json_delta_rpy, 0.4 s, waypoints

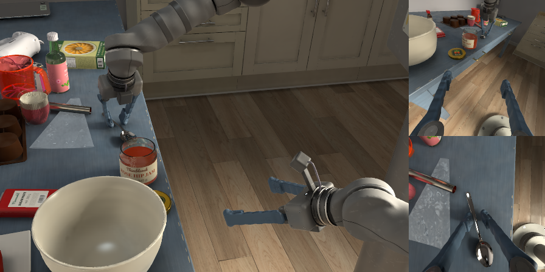R 731 -230 19, 16 -33 -93, -90 -43 -1, 20. L 411 142 74, 62 -61 -50, -70 -71 0, 124. Camera 550 833 694, -4 -83 -56, -100 2 5

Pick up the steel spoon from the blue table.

{"right": {"position": {"x": -29.5, "y": -9.5, "z": -1.2}, "rotation": {"roll": 16.4, "pitch": 7.9, "yaw": -20.2}}, "left": {"rotation": {"roll": -0.1, "pitch": -0.1, "yaw": 0.0}}}
